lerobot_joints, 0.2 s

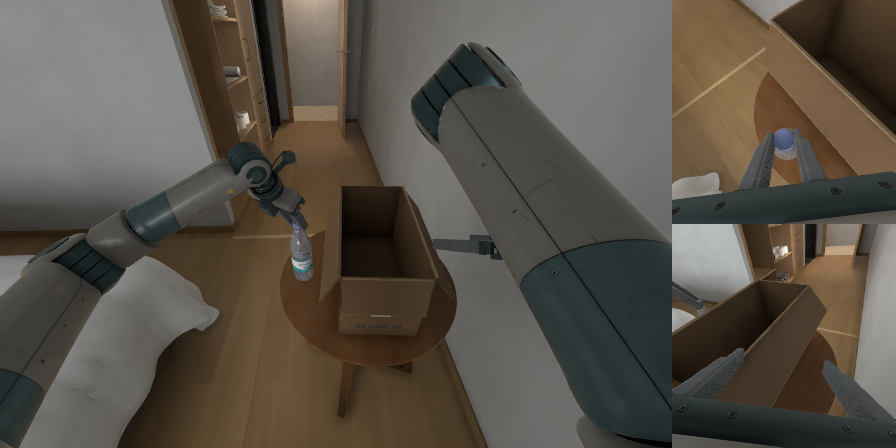R joints 114 -12 125 129 122 100 -132, 598 -326 804, 71 43 -55, 36 -90 -25, 128. L joints 74 29 -63 99 -116 86 29, 720 81 781, 39 -26 -88, -55 -83 0, 30. Torso joints 483. Camera 143 -3 1221, 79 -3 -61, -4 -100 0
{"right_j1.pos": 113.9, "right_j2.pos": -12.3, "right_j3.pos": 125.4, "right_j4.pos": 129.0, "right_j5.pos": 121.6, "right_j6.pos": 100.2, "right_j7.pos": -131.7, "right_grip.pos": 100, "left_j1.pos": 73.5, "left_j2.pos": 28.9, "left_j3.pos": -63.0, "left_j4.pos": 98.8, "left_j5.pos": -116.2, "left_j6.pos": 85.7, "left_j7.pos": 28.6, "left_grip.pos": 24, "t1.pos": 483.0}

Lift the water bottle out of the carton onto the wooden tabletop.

{"right_j1.pos": 113.9, "right_j2.pos": -12.2, "right_j3.pos": 125.4, "right_j4.pos": 129.0, "right_j5.pos": 121.6, "right_j6.pos": 100.3, "right_j7.pos": -131.8, "right_grip.pos": 100, "left_j1.pos": 73.2, "left_j2.pos": 29.0, "left_j3.pos": -63.1, "left_j4.pos": 99.1, "left_j5.pos": -116.6, "left_j6.pos": 85.4, "left_j7.pos": 28.8, "left_grip.pos": 0, "t1.pos": 483.2}
